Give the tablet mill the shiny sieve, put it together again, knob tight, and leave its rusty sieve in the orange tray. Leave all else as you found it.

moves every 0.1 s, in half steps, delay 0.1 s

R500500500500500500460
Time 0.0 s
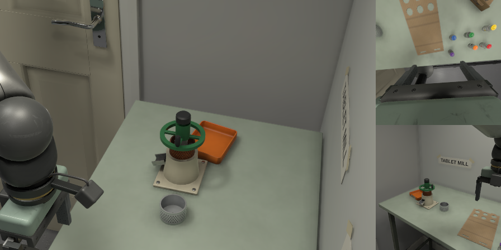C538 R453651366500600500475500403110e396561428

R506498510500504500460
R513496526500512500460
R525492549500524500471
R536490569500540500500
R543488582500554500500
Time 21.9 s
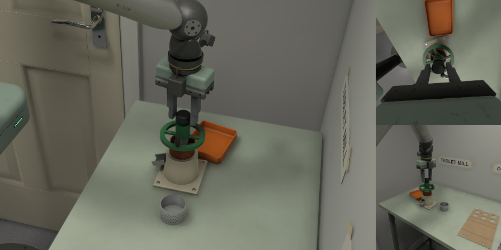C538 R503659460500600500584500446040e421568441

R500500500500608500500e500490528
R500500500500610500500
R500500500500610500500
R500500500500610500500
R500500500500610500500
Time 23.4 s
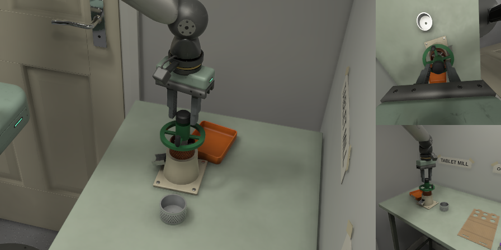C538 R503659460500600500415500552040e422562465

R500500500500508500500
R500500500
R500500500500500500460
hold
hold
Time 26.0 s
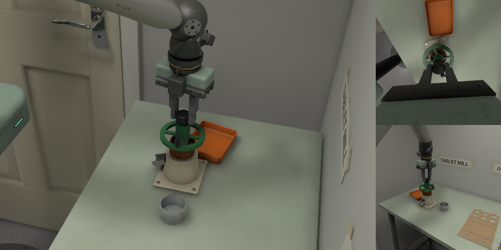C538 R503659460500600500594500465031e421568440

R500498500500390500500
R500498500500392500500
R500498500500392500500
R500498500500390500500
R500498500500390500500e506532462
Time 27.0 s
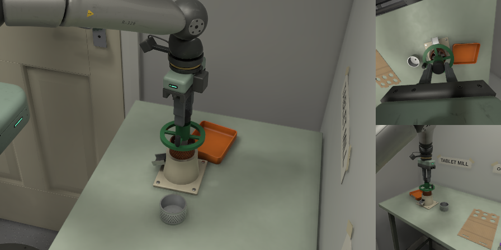C538 R503659460500600500540500592031e423579425

hold
hold
hold
R500502500500512500500
R500502500500552500500
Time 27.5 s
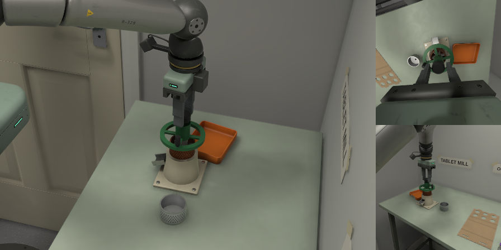C538 R504659460500600500541500591041e423579425

R500500500500590500500
R499498502500606500500
R500500500500610500500e495476532
R500500500500610500500
R500500500500610500500
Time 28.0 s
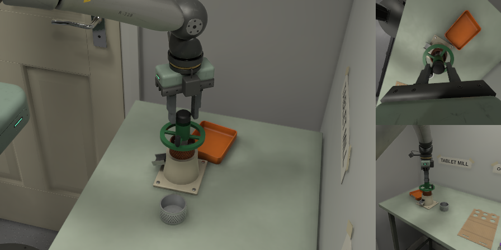C538 R504659460500600500596500527041e422573432

R500498500500610500500
R500500500500608500500
R500500500500608500500
R500500500500610500500e500488528
R500500500500610500500
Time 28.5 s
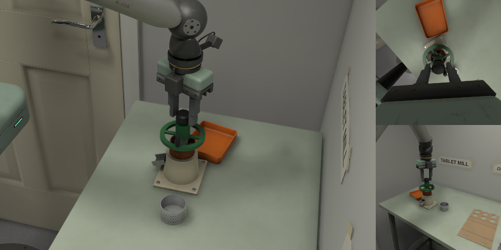C538 R504659460501600500572500430041e421567443

R500500500500610500500
R499498502500610500500
R500500500502610501500
R501500498500610500500
R500500500500608500500
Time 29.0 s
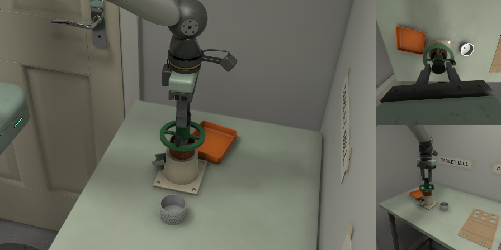C538 R504659460500600500475500403041e421564451

R499500502500608500500e501496522
R500500500500610500500
R501500498500610500500
R500500500500610500500
R500500500500610500500
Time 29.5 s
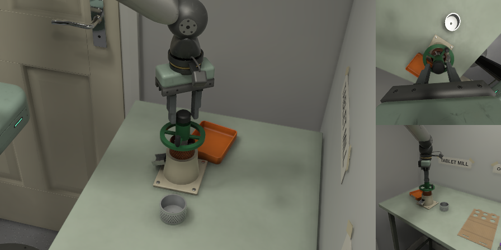C538 R504659460500600500404500472041e421562458

R500500500500610500500
R500500500500610500500
R500500500500598500500
R500500500500558500500
hold
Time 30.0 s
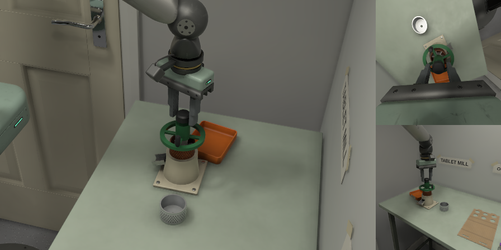C538 R504659460500600500422500563041e422562466

R500500500500502500500
hold
R500500500500500500460
hold
hold
hold
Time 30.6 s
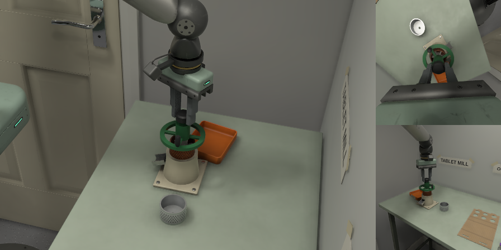C538 R504659460500600500425500566031e422562466

R500500500500488500500e499500490
R500500500500448500500
R500500500500410500500
R500500500500394500500
R500500500500390500500
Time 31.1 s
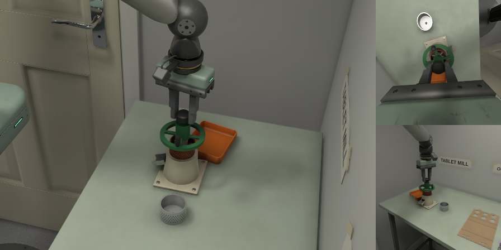C538 R503659460500600500406500534031e422562463

R500498500500390500500
R500498500500390500500
R500498500500390500500e497506468
R500498500500390500500
R500498500500390500500
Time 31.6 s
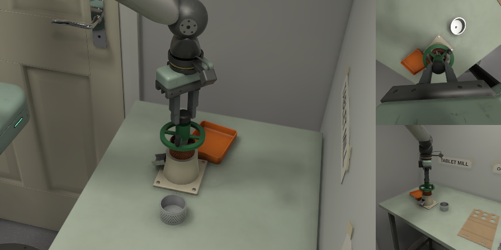C538 R503659460500600500423500436031e421563456

R500498500500390500500
R500498500500390500500
R500498500500392500500e500508468
R500498500500390500500
R500498500500390500500
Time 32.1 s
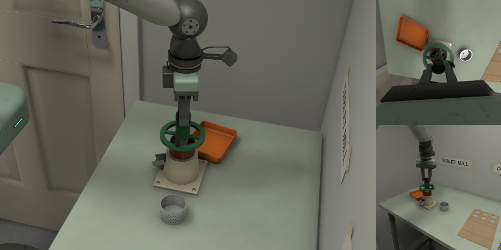C538 R503659460500600500517500401031e421565448

R500498500500390500500
R500496500500390500500e500516463
R500496500500390500500
R500496500500392500500
R500496500500392500500
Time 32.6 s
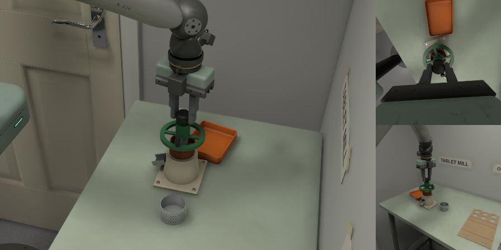C538 R503659460500600500594500465031e421569439

R500496500500390500500
R500496500500390500500e504526461
R500496500500390500500
R500496500500390500500
R500496500500400500500
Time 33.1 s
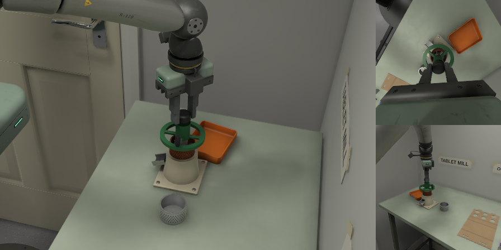C538 R504659460500600500577500564031e422575429

R498498499500442500500
R500502500500482500500
hold
hold
R497484501502504501500
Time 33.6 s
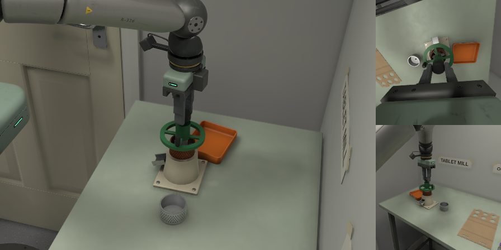C538 R504658460501600500540500592031e423578426

R497468498502510501500
R486464488500530500500
R473468475499548502500
R452478459499562502500e444462500
R438492444500570500500
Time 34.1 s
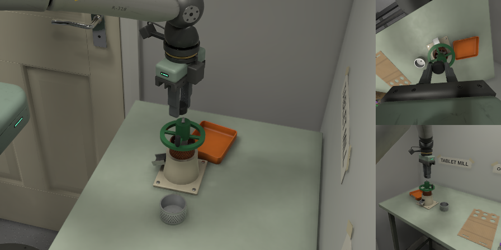C538 R500651458500600500559500581031e417573427

R428500436500570500500
R427508438500570500500
R437528445500572500500
R450548455499572502500
R467572469501572503500
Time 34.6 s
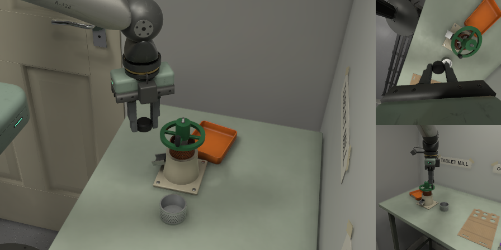C538 R482653442501600500597499526031e399561430

R479588481500568500500
R490598490500558500500
R496598495500546500500
R500596500500528500500e546534480
R499588502e543538477
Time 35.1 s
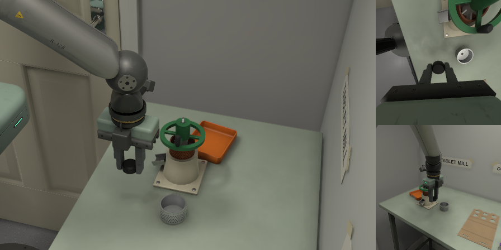C538 R477677437500600500595501468031e405564429

R500576500498502499500e539534481
R500562500e534528489
R500546500
R500530500
R500518500
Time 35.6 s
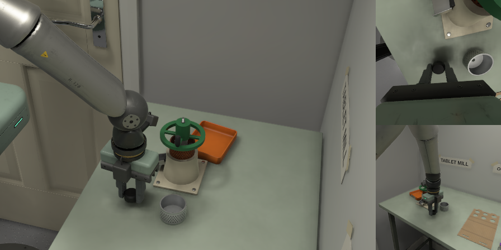C538 R477697437500600500593500464031e415573425

R500510500
R500504500
hold
hold
R500502500500500500513
hold
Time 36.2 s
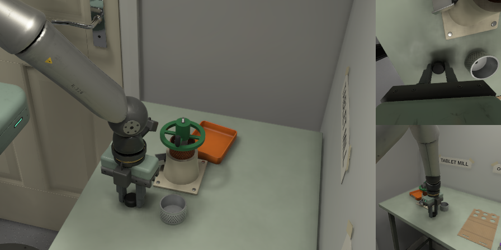C538 R477699437500600500593500464031e416574424

hold
hold
R500488500
R501470498
R500446500
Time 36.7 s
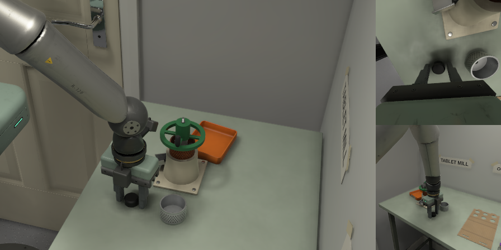C538 R477699437500600500593500464044e416574425

R500424500
R500408500
R500400500
R504400505
R512400511
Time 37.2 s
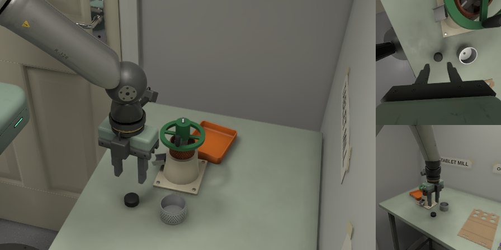C538 R477677437500600500593500464044e405564430

R523408520e481480521
R538420534
R554442547
R567466559
R573486562
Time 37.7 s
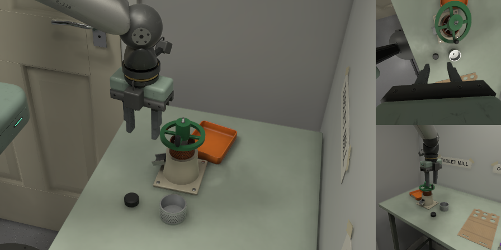C538 R485654444500600500593500464044e402559436

R571498561
R559512554
R543526541
R527540525
R511552509
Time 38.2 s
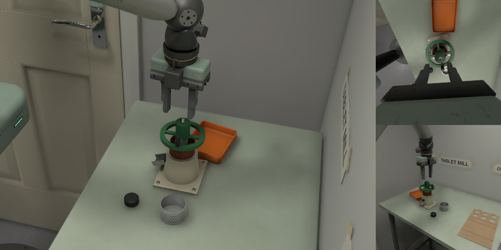C538 R502655459500600500593500464044e419567439

R502550501
R501538498
R500524500
hold
R500502500
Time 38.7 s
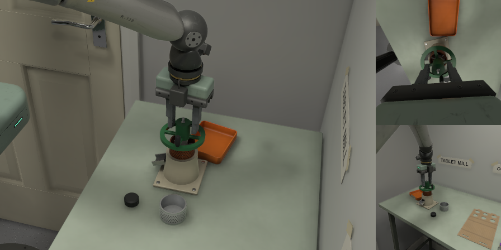C538 R504666460500600500593500464044e424571438

R500500500
hold
R500498500500500500460
R500500500500500500460
R500500500500500500469
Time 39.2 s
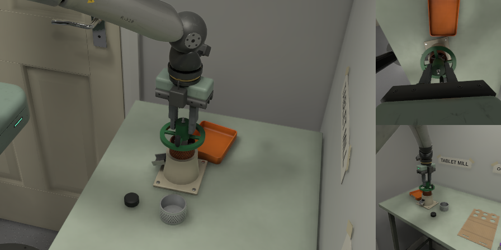C538 R504666460500600500593500464031e424571438

hold
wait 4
R500482500
R500462500e488492497
R500440500
R499430502
